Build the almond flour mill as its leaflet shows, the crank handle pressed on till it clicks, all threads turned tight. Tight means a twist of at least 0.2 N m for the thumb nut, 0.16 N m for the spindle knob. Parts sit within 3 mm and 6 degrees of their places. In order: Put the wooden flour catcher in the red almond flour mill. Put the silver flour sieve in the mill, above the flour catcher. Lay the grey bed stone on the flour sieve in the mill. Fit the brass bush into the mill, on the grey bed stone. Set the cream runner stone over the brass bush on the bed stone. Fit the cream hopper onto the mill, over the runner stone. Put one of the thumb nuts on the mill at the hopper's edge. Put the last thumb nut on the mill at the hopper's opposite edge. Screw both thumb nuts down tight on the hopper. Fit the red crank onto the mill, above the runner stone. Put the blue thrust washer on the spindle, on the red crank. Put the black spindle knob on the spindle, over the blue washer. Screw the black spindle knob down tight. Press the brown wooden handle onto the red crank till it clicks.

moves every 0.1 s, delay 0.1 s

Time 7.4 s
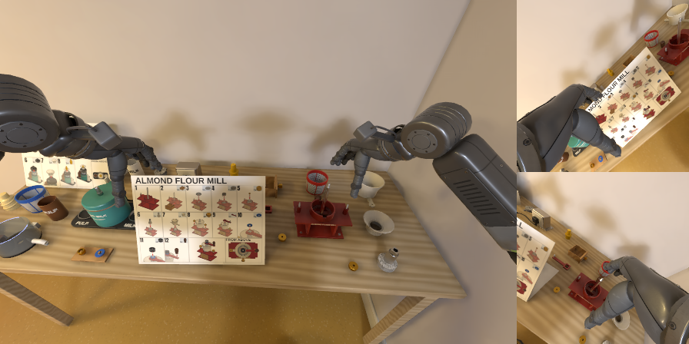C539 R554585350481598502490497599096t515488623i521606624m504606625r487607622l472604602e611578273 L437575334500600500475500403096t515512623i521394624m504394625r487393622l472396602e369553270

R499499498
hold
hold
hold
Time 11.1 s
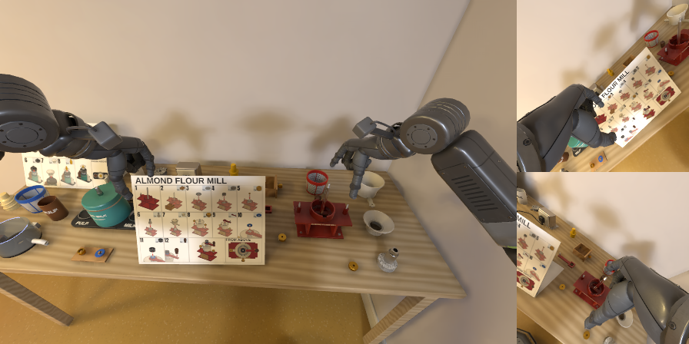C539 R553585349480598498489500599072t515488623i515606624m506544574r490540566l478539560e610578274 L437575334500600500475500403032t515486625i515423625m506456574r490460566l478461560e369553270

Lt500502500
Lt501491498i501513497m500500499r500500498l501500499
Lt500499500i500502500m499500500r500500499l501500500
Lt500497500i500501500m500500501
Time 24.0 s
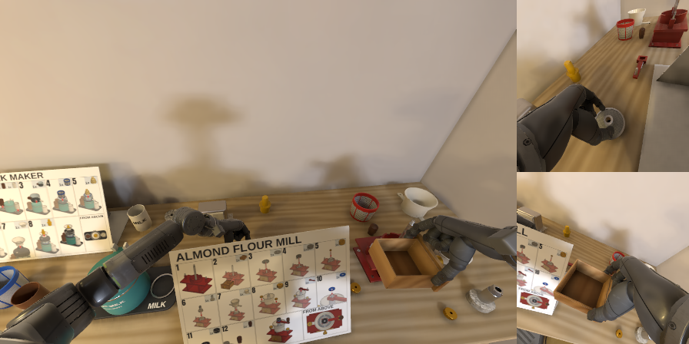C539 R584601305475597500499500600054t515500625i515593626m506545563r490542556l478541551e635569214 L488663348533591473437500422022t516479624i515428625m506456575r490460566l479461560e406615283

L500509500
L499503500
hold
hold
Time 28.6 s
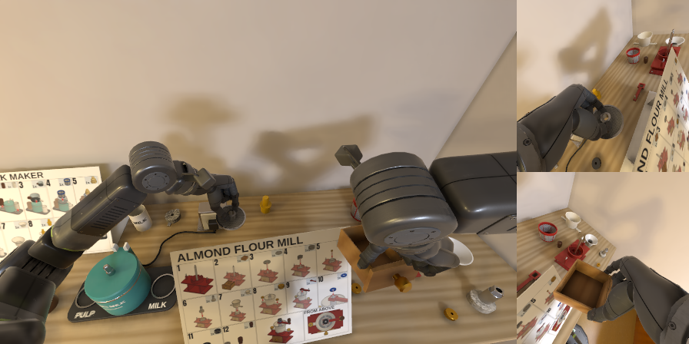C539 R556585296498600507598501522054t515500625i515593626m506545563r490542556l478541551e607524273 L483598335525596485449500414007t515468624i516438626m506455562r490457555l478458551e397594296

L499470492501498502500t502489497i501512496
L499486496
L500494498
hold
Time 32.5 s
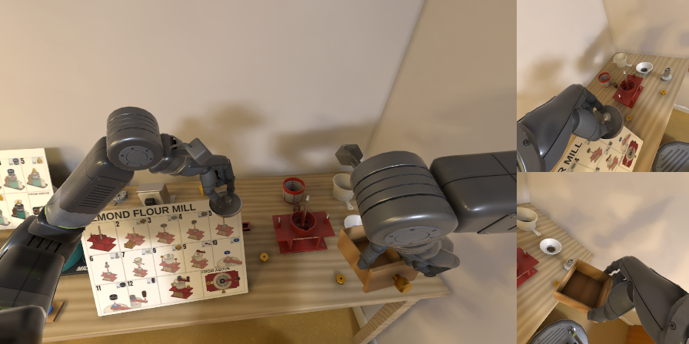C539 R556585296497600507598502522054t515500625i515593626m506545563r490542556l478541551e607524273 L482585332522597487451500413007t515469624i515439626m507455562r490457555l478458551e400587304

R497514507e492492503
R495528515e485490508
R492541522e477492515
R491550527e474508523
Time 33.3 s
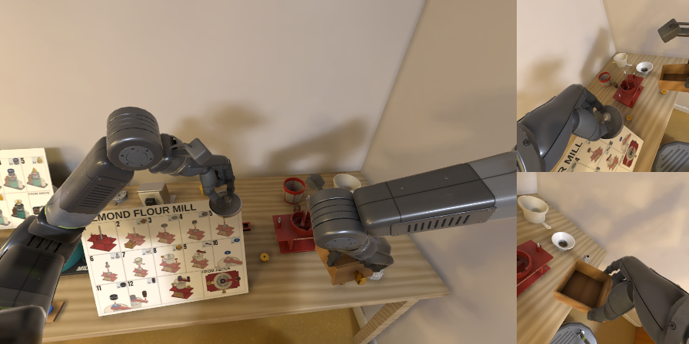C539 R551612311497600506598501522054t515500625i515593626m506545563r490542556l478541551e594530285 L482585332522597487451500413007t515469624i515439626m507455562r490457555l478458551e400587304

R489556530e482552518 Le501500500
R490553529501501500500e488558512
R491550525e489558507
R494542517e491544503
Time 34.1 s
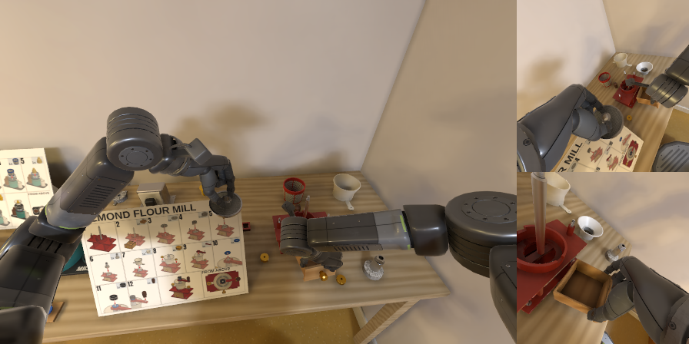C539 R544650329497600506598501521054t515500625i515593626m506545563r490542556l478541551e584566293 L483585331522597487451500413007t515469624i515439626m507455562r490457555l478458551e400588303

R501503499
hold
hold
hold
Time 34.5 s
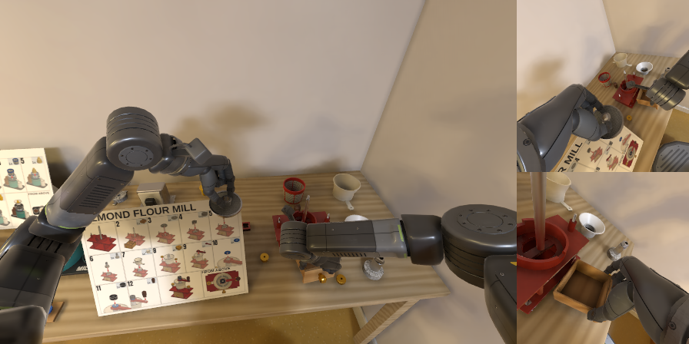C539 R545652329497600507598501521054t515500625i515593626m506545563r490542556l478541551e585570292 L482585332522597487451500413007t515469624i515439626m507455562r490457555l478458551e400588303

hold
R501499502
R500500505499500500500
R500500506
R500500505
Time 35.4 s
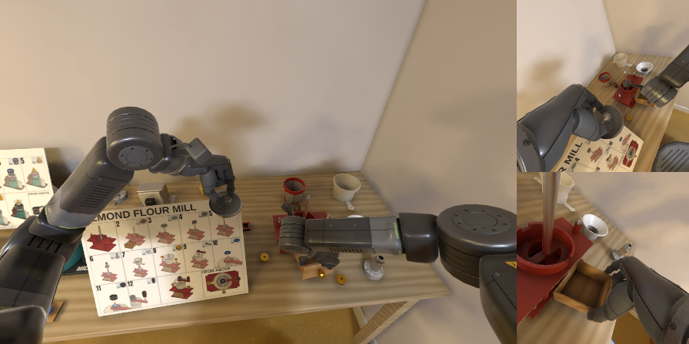C539 R545653332497600505598501521054t515500625i515593626m506545563r490542556l478541551e584571292 L483585332522597487451500413007t515469624i515439626m507455562r490457555l478458551e400588303

R500500503501501500500
R498500504501502500500
R496500505501504500500
R495500506500506499500
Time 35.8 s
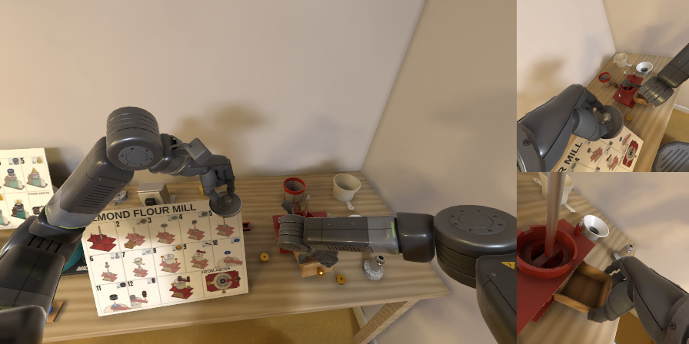C539 R545654334498600506598501519054t514500625i515593626m506545563r490542556l478541551e583571292 L483585332522597487451500413007t515469624i515439626m507455562r490457555l478458551e400588304

R494499508501507499500
R494499509501506499500
R496500510503504500500
R498502510504503500500
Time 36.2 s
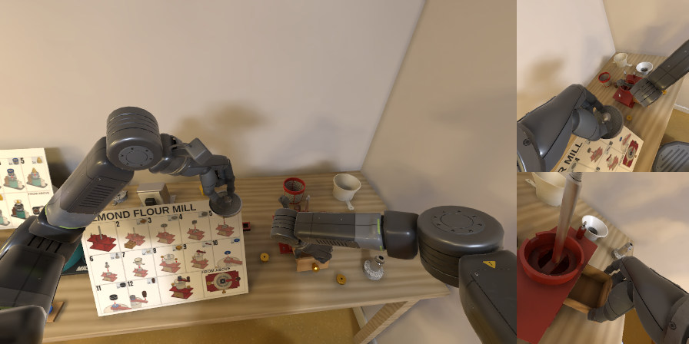C539 R542654338500600507599500510054t514500625i515593626m506545563r490542556l478541551e578573294 L483585331522597487451500413007t515469624i515439626m507455562r490457555l478458551e400588303

R499502510506501501500
R499503510507500501500
R499503510507500501500
R499504510507500501500
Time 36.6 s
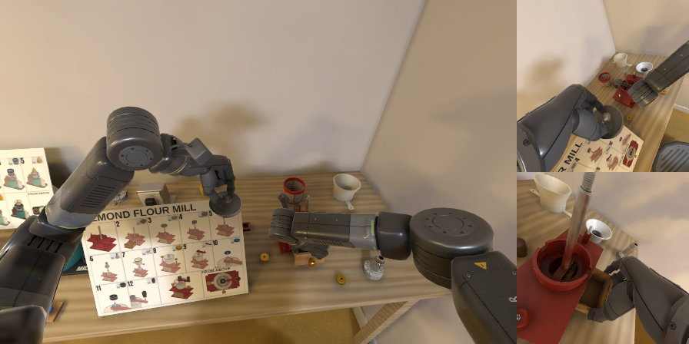C539 R542656343499599515600500509054t514500625i515593626m506545563r490542556l478541551e575574294 L483585331522597487451500413007t515469624i515439626m507455562r490457555l478458551e400588303

R499503512
R500502512503500500500e494509499
R500500508e496508499
hold
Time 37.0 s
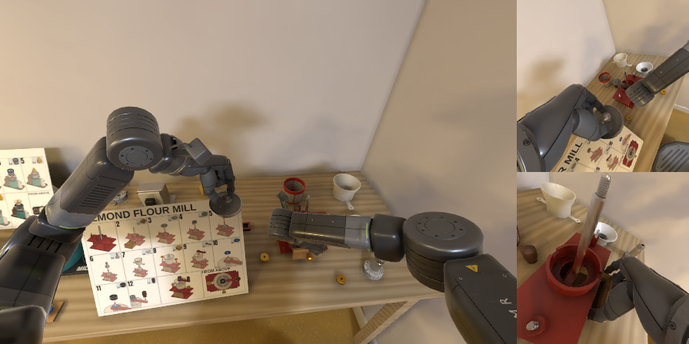C539 R541657348499598521600500509054t514500625i515593626m506545563r490542556l478541551e573577294 L483585331522597487451500413007t515469624i515439626m507455562r490457555l478458551e400588303

hold
R501498499
hold
Rt501519501i501481501
Rt501500500i500499500
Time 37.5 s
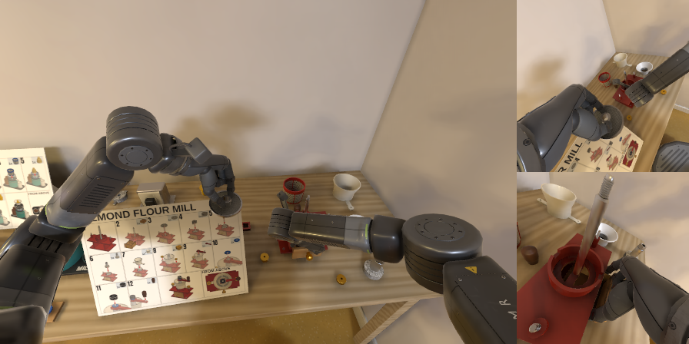C539 R541657349499598521600500509056t514499625i515594626m506545563r490542556l478541551e573578293 L483584331522597487451500413007t515469624i515439626m507455562r490457555l478458551e400587304

Rt500499500i500501500
Rt500499500i500501500
Rt500499500i500501500
Rt500498500i500502500
Rt500495500i500506500m500499504r500500503l500500502
Rm500498507r500499504l500499503
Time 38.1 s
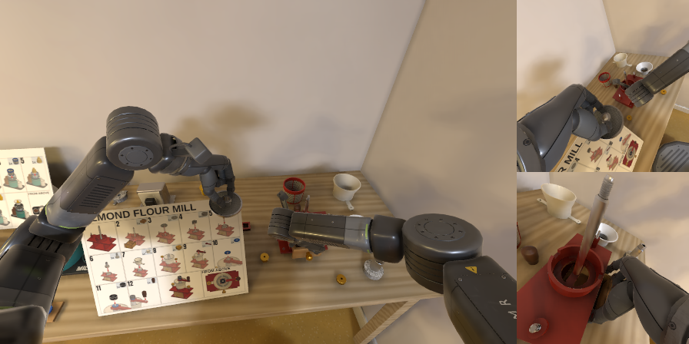C539 R541657349499598521600500509061t514495624i515597626m506545563r490542556l478542551e573578293 L483584331522597487451500413007t515469624i515439626m507455562r490457555l478458551e400588304

Rt501498500m500498507r500498507l501498506
Rm500500506
Rm500501504r500500504l500500503
Rm500501503r500500502l500500502
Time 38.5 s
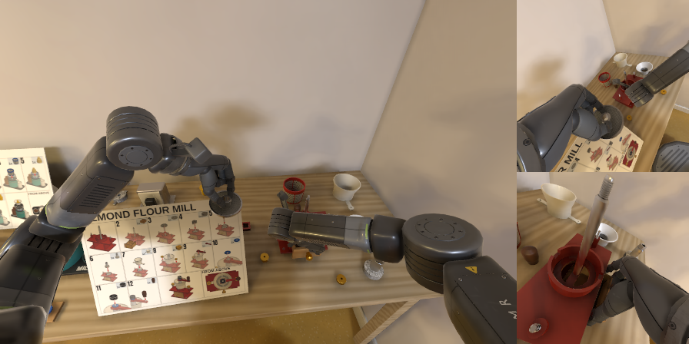C539 R541657349499598521600500509065t515492624i515601625m506543572r490540563l479539557e573578293 L483584331522597487451500413007t515469624i515439626m507455562r490457555l478458551e400587304

R500495499t500499500i500501500r500500502l500500502
R500487499
R501482493r500500501
R503484481
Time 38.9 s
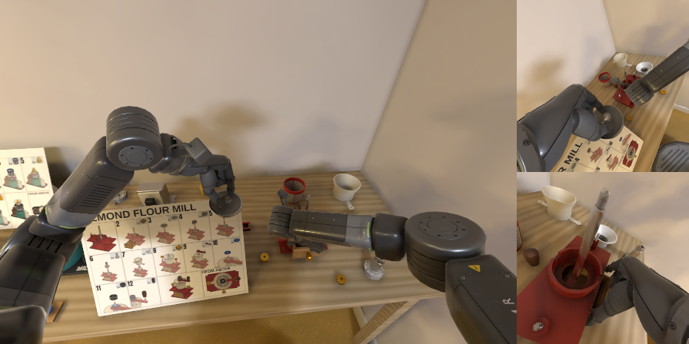C539 R541654348498598521600500509067t515491624i515603625m506544574r490540566l478540559e574577294 L483584331522597487451500413007t515469624i515439626m507455562r490457555l478458551e400587303

R504489474
R504494474
R502498481
R501500490499500500500
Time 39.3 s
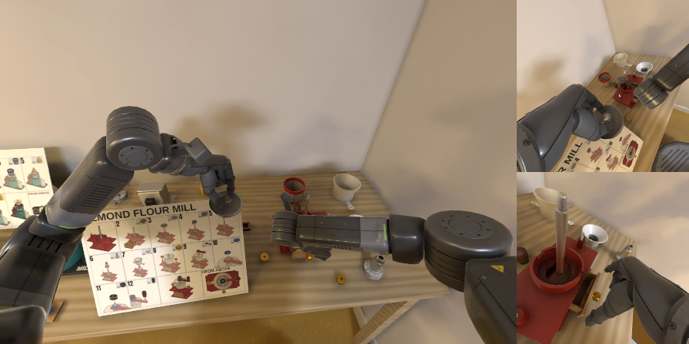C539 R542650340498598522600500509067t515491624i515602625m506544574r490540566l478540559e580575293 L483584331522597487451500413007t515469624i515439626m507455562r490457555l478458551e400588304

hold
R501499499
hold
Rt500504501i500497501
R501502499t500509500i500492500e498499501
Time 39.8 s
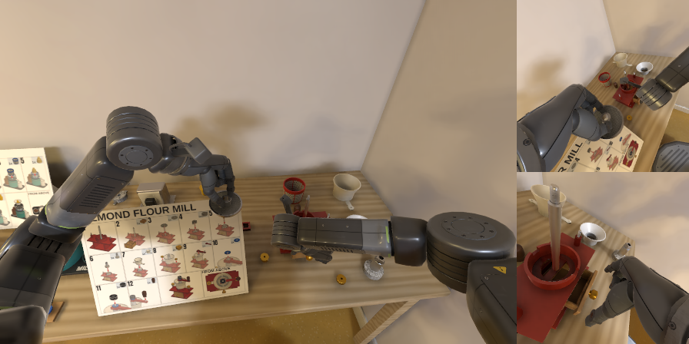C539 R542650338499598521600500509067t515491624i515602625m506544574r490540566l478540559e581575292 L483585332522597487451500413007t515469624i515439626m507455562r490457555l478458551e400587303

R500506499t500512500i500489500e496501501
R500509500t500510500i500490500
R500510500t500504500i500496500
R500510500t500516500i501484500m500500498r500500498l501500499
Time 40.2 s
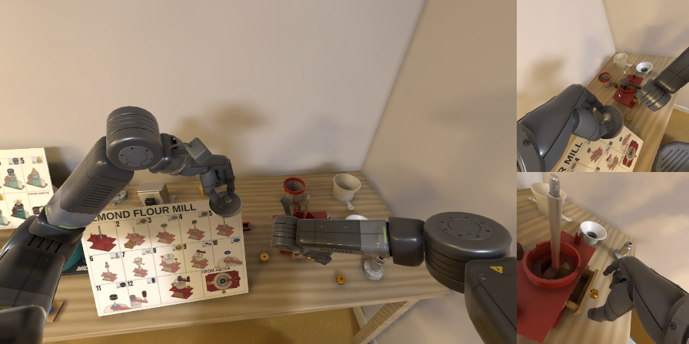C539 R542653338499598520600500509048t515504625i515590626m506544574r490540566l478540559e580576292 L483585332522597487451500413007t515469624i515439626m507455562r490457555l478458551e400588304

R500509500t500501500i500499500m500499500r500500501l500499500
R501508502t501515499i501486499m500500499r500500499l500500499
R500507506t500494500i500506500m500500501r500500501l500500501
R499504511
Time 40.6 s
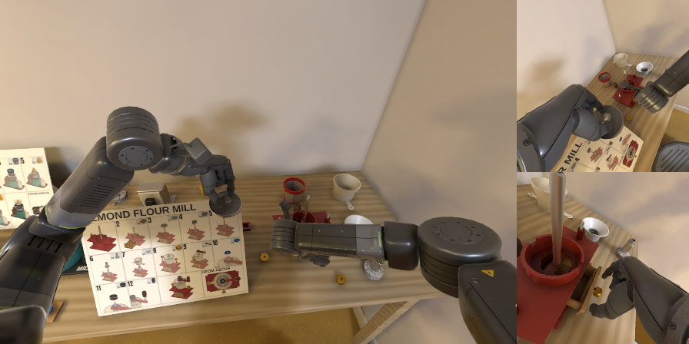C539 R542657339499598520600500509031t516515625i516578626m506543573r490540565l478539559e578579292 L483585332522597487451500413007t515469624i515439626m507455562r490457555l478458551e400588304

R499501514
R499499513t500497499
R500499511
R500499508t500504500i500496500
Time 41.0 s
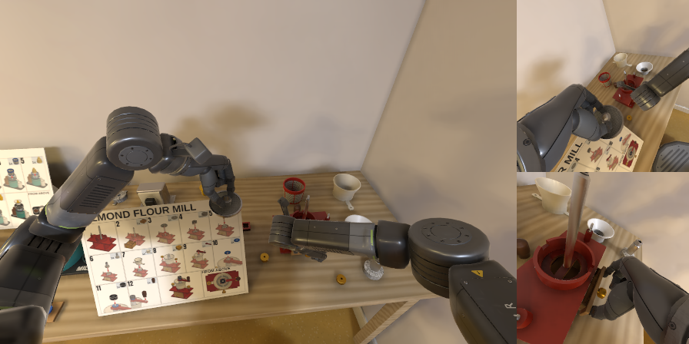C539 R541658344499598520600500509044t515507625i515587626m506544574r490540566l479539560e575579292 L483585332522597487451500413007t515469624i515439626m507455562r490457555l478458551e400588304

R500499506t500511500i500489500m500500497r500500497l500500498
R500499503t501511500l501500497
Rt501504500i501496500m500500497r500500497
Rt501498500i500502500m500500497r500500497l501501498
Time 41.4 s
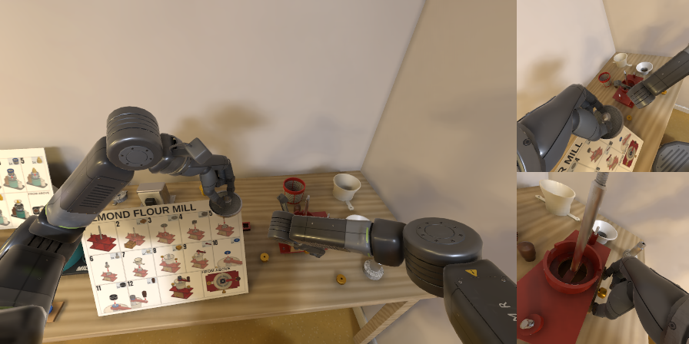C539 R541658347499598520600500509031t514515624i515578626m506544572r490540564l479539558e574579293 L483585331522597487451500413007t515469624i515439626m507455562r490457555l478458551e400588304

Rt501496500i500504500m500500497r500500497l500500498
Rt501495500i500505500m500500497r500501498l500500498
R501498496m500500499l500500499
R502495488i500502500m500500502r500500502l500500502e506495500
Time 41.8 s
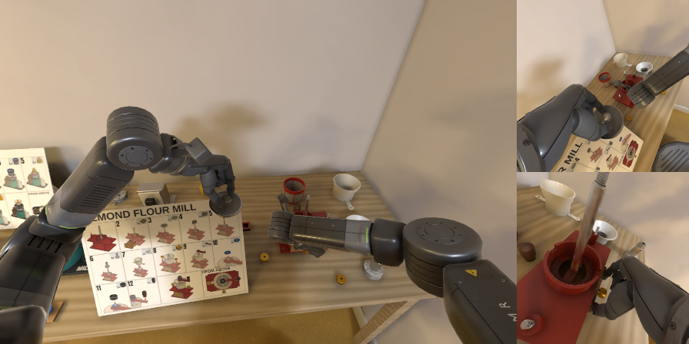C539 R541658347498598520600500509035t514513624i515581626m506544568r490540561l479540555e574579293 L483585332522597487451500413007t515469624i515439626m507455562r490457555l478458551e400588304

R502487481m500500506l500500503e512490500 L504500501500499500500
R503475478m500500506l500500503e517485500 L510503505500498499500
R504464477500498500500r500500502e522480499 L520509514500496498500
R508455477500495500500l500500502e527473497 L532516525499493496500
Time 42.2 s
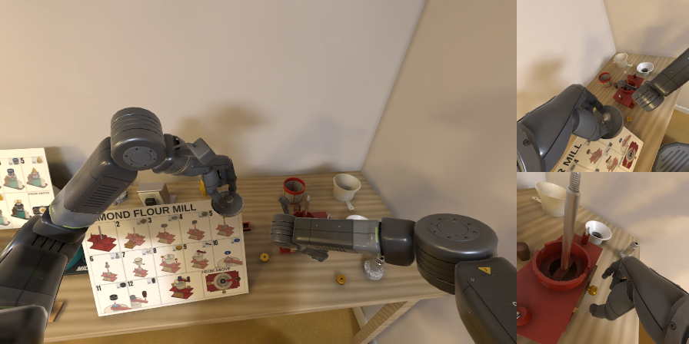C539 R542654341499598521600500509038t515510624i515583626m506543573r490540563l479540557e579576293 L484585333523596487452500412007t515469624i515439626m507455562r490457555l478458551e402588304

R514449475500489501500t500501500r500500502e536466492 L543521533499491495500
R521445472500481501500r500500502e548459484 L548524537499490495500
R526443469500476501500l500499501e555455475 L550525538499489495500
R528442467501473500500e556455466 L550526538499488494500
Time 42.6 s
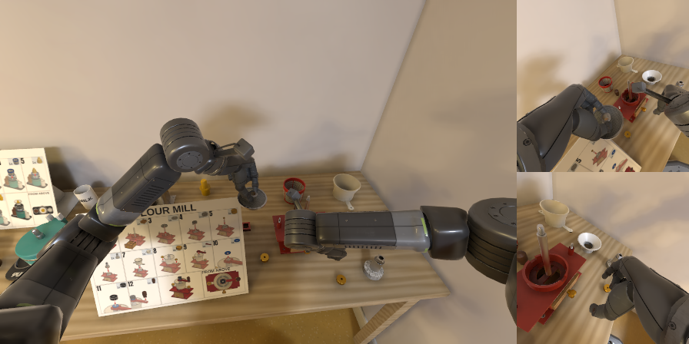C539 R546634331495598521597500523038t515511624i515583626m506544574r491540565l478540559e593563289 L499593345530595488462500407007t515469624i515439626m507455562r490457555l478458551e415594309

R528441467501473500500e555457457 L549525537499489494500
R527441467500473500500e555462446 L546524536499489494500
R527442468500473501500e553467434 L538520530500491495500
R527444468500473501500e548474424 L526513521501494497500
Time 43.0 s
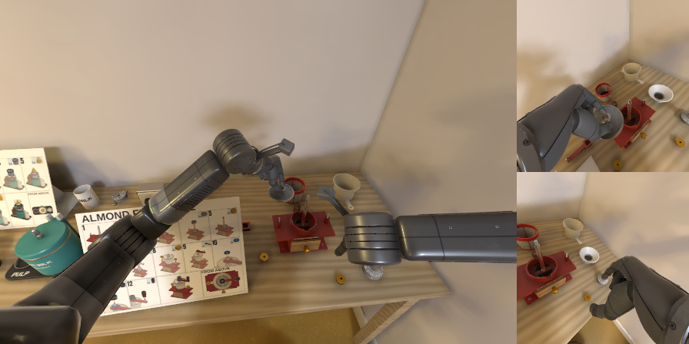C539 R557611318487597519582500557038t515511624i515583626m506544574r491540566l478539560e615546272 L519604360538592490476500403007t515469624i515439626m507455562r490457555l478458551e432599312

R532451470500472501500e545485409 L514507511501496498500
R540462473500470501500e540503395 L505501505
R548478478501470501500
R553498485501471501500
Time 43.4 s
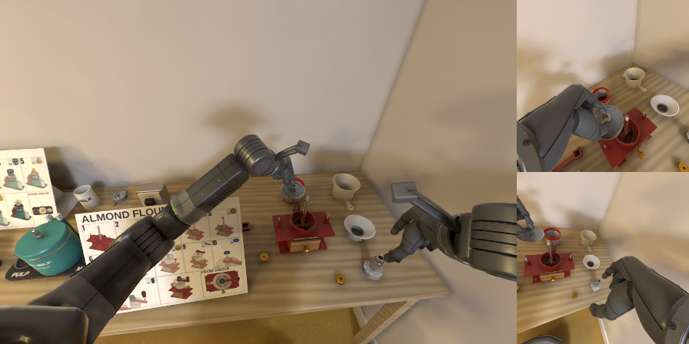C539 R569592306479597512553501585038t515511624i515583626m506544574r491540566l478539560e633539236 L527608366542591493482501402007t515469624i515439626m507455562r490457555l478458551e439600313

R558514491501473500500
R558524495500474500500
R554525497500476500500
R540519498501482500500
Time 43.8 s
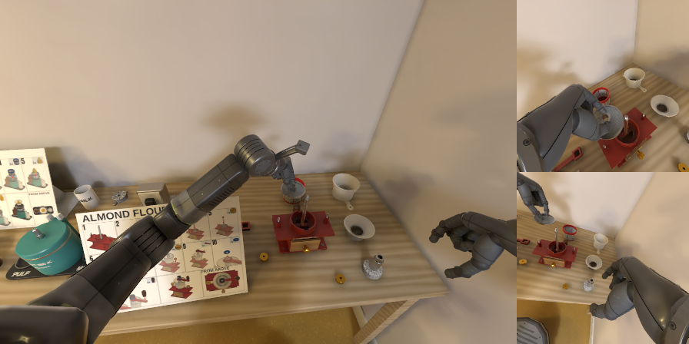C539 R591595302474597504518501598038t515511624i515583626m506544574r491540566l478539560e635553205 L527608367542591493482501402007t515469624i515439626m507455562r490457555l478458551e439600313

R525512499501489500500
R511505499500494499500
hold
hold
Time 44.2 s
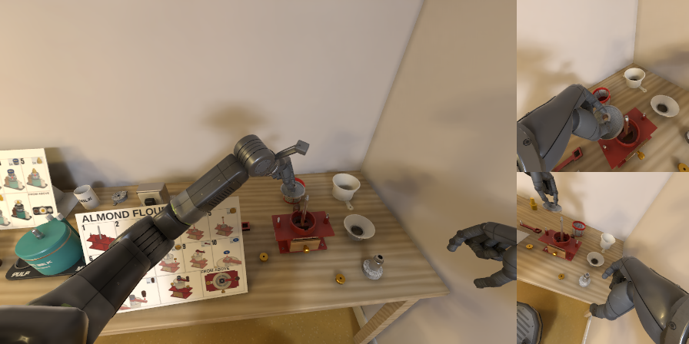C539 R604601301473596500500500600038t515511624i515583626m506544574r491540566l478539560e634555200 L527608367542591493482501402007t515469624i515439626m507455562r490457555l478458551e438600313

hold
L499499499
hold
R497499500 L498499499
R496499500 L497499500
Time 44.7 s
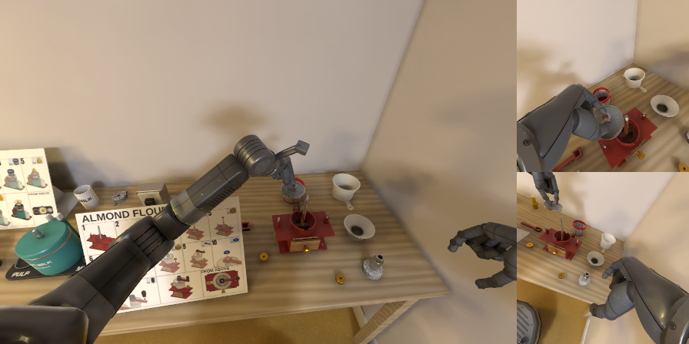C539 R604601301474597499499500600038t515511624i515583626m506544574r491540566l478539560e634555200 L527608367542591493482501402007t515469624i515439626m507455562r490457555l478458551e438600313

hold
hold
hold
L506499498
L514500496
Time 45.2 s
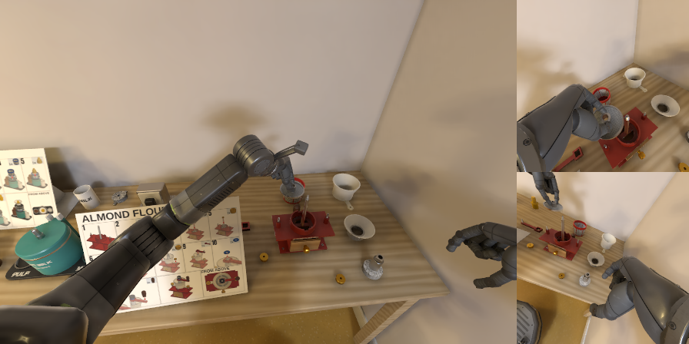C539 R603601301474597499499500600038t515511624i515583626m506544574r491540566l478539560e634555201 L526608367542591493482501402007t515469624i515439626m507455562r490457555l478458551e438600313

L522500495
L525501495
L522504495
L516506496501500500500
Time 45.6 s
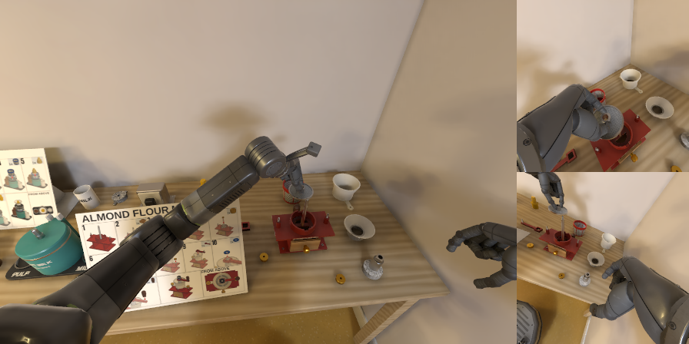C539 R603601301474597499499500600038t515511624i515583626m506544574r491540566l478539560e634555201 L534608365542591493482501402007t515469624i515439626m507455562r490457555l478458551e445600313

L507509498
L501511499
L498512499
L499511499
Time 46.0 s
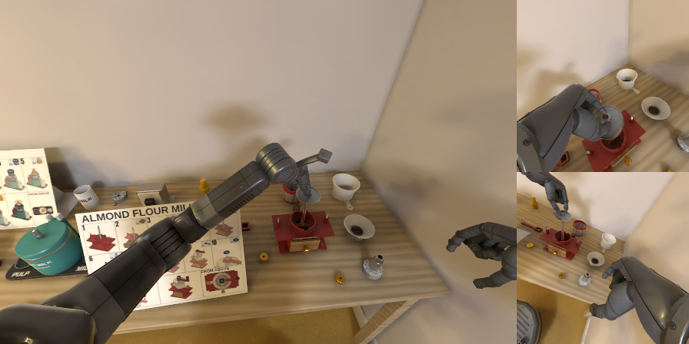C539 R603601301474597499499500600038t515511624i515583626m506544574r491540566l478539560e634555201 L538612364542591494482501402007t515469624i515439626m507455562r490457555l478458551e448602312

L499510500
L499511500
L499517500
L499523499e496507494
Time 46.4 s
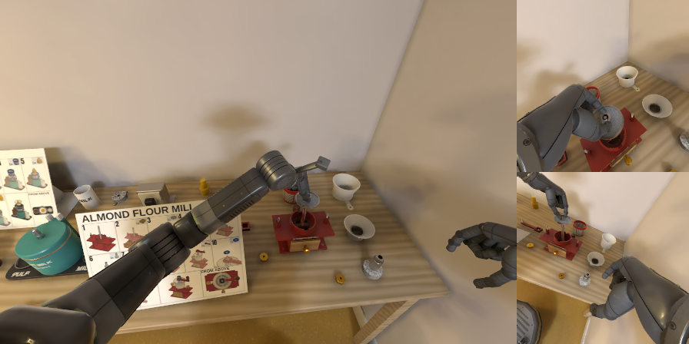C539 R603601301474597499499500600038t515511624i515583626m506544574r491540566l478539560e634555201 L539617364542591494482502402007t515469624i515439626m507455562r490457555l478458551e447604311

L498528499
L498530500
L499532500
L500531499
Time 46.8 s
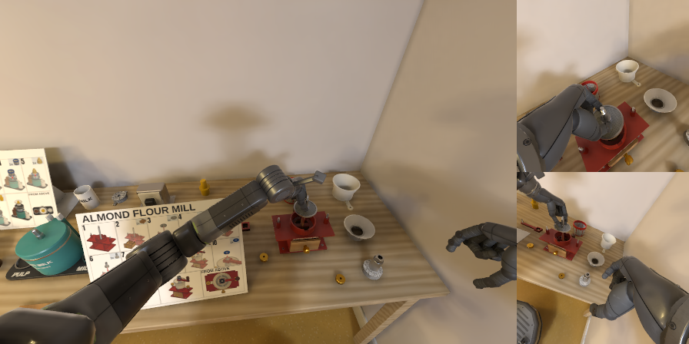C539 R603601301474597499499500600038t515511624i515583626m506544574r491540566l478539560e634555201 L538628364542591494482501402007t515469624i515439626m507455562r490457555l478458551e446608308

L499530499
L499528499
L499521500
L499514500
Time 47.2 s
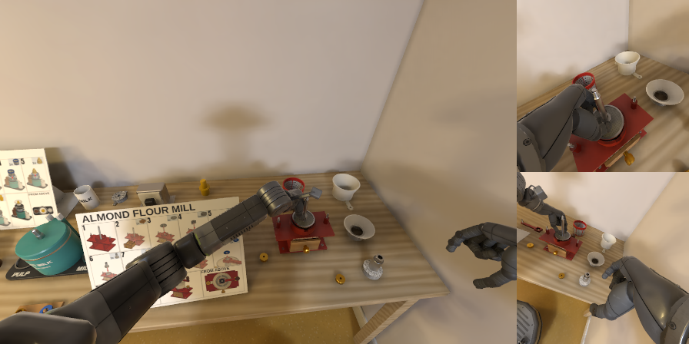C539 R603601301474597499499500600038t515511624i515583626m506544574r491540566l478539560e634555201 L539641364542591494482501402007t515469624i515439626m507455562r490457555l478458551e446612304

L499509500
L499508499
L499505499
hold
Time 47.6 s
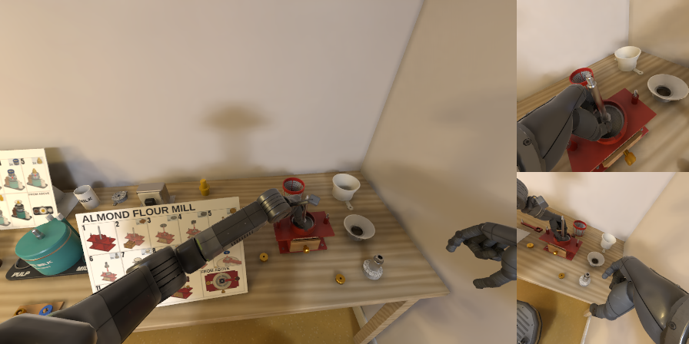C539 R603601301474597499499500600038t515511624i515583626m506544574r491540566l478539560e634555201 L538646364542591494482501402007t515469624i515439626m507455562r490457555l478458551e446613303

L499499500
hold
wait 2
R498491500501505501500t500496500i500503500 Lt500492498i501509497
R497482501501511501500t500492500i500508500 Lt500497499i500503499
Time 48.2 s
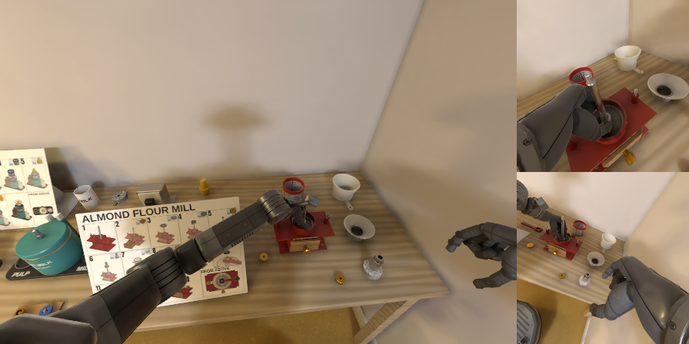C539 R603601301474597499499500600038t515511624i515583626m506544574r491540566l478539560e634555201 L538647364542591494482502402007t515469624i515439626m507455562r490457555l478458551e446614302

R495466502501521502500 Lt500501500i500499500
R493453503501529503500 Lt500501500i500499500
R492443504501536504500 Lt500502500i500498500
R490440506501541504500 L498498500t500502500i500498500
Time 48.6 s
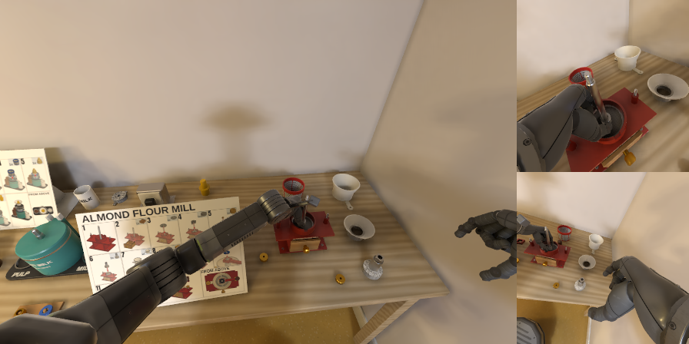C539 R602590302472596508525499597049t515504624i515591626m506544574r491540566l478539560e634554201 L538646364542591494482502402010t515471624i515437626m507455562r490457555l478458551e446614302

R482448513502543504500e503469545 L497493500t500505500i499494500m500500502r500501501l500501501
R473463521503543504500e497456563 L494487501t501507500i500492500m500503504r500501502l501502503
R466487529503543503500e490453577 L482482503t500506500m500501505r500502506l501502505
R463509531503542502500e478458587 L468479506m500501507r500501504l500500504e472491506
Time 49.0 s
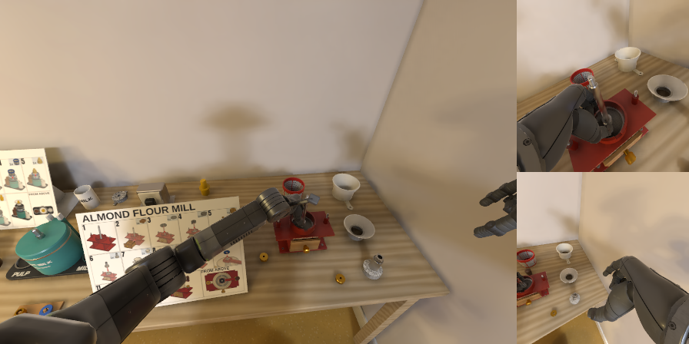C539 R596569308477593527574500567049t515503624i515591626m506544574r491540566l478539560e635543217 L538644364542591494482502402017t515476624i515431626m507456564r490458557l478460552e445613303

R468530525504539502500e473475581 L459470508t500501500m500500506r500501507l500500503
R477539516504536501500e473491569 L458460509m500500506r500501505
R487535508503527501500e479502549 L459451509r500501503l500500502
R493523503502517501500e485503530 L459447508r500500502
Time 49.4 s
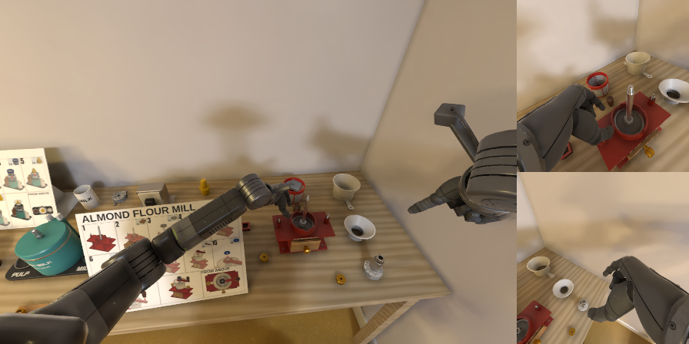C539 R585578318493592540598499518049t515503624i515591626m506544574r491540566l478539560e627531249 L524633367542591494483502402021t515479624i515428626m507457572r490460564l478460557e433608305

R497511500502509501500e493502514 L458444509l500500502
L458446509
L457444510
L457446509
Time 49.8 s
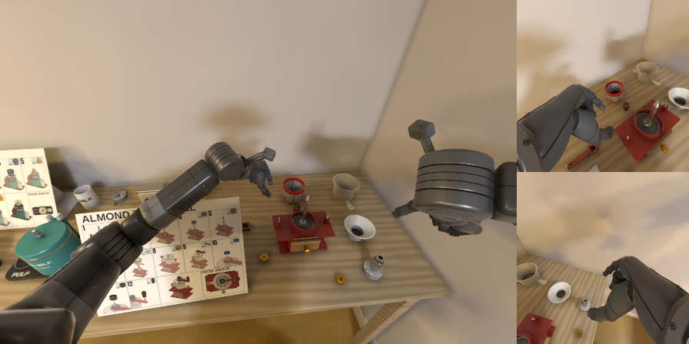C539 R583585320499590543600500502049t515503624i515591626m506544574r491540566l478539560e623532257 L507611371542591494483502402022t515479624i515428626m507457574r490460566l478460559e421599309

L459448509
L463453508
L473464506
L483476504
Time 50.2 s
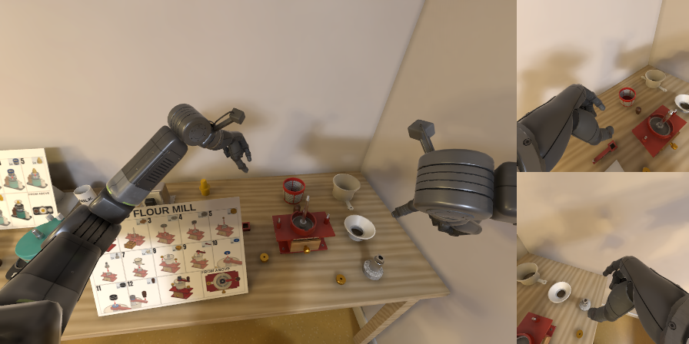C539 R583585320499590543600500502049t515503624i515591626m506544574r491540566l478539560e623533257 L491591376542591494482502402022t515479624i515428626m507457574r490460566l478460559e413589312

L492489501
hold
hold
hold
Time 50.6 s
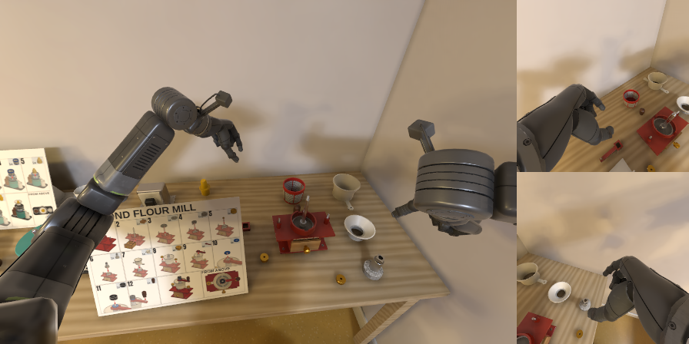C539 R583585320499590543600500502049t515503624i515591626m506544574r491540566l478539560e623533257 L486585377542591494482501402022t515479624i515428626m507457574r490460566l478460559e411585312

L500499499
hold
R501499498 L501499499
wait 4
B500504501
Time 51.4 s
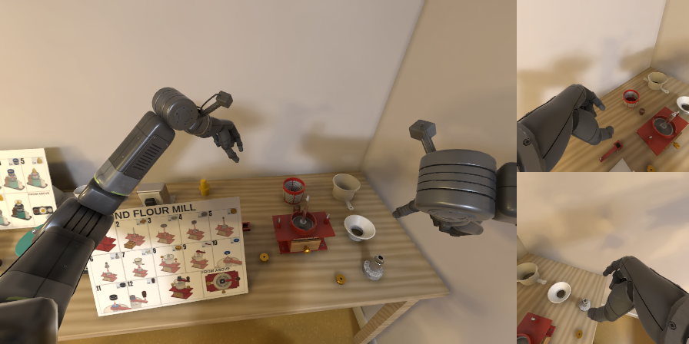C539 R584585319499590543600500502049t515503624i515591626m506544574r491540566l478539560e623533256 L486585377542591494482501402022t515479624i515428626m507457574r490460566l478460559e412585313

B499512503
B498522505
B497531508
B496539510
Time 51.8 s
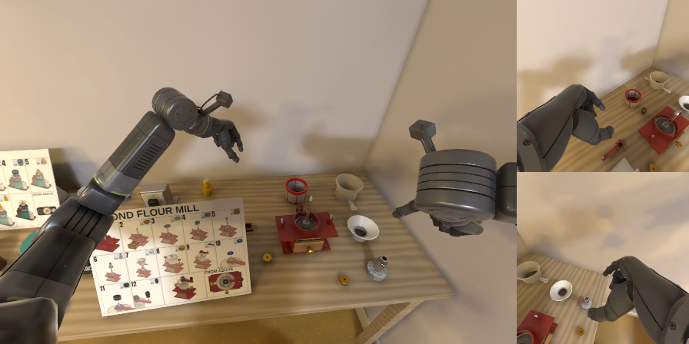C539 R583585319498590543600501502049t515503624i515591626m506544574r491540566l478539560e621533257 L486585377541591494482501402022t515479624i515428626m507457574r490460566l478460559e410585313

B495547512
B495553513
R500499499 B494558514
B494562515
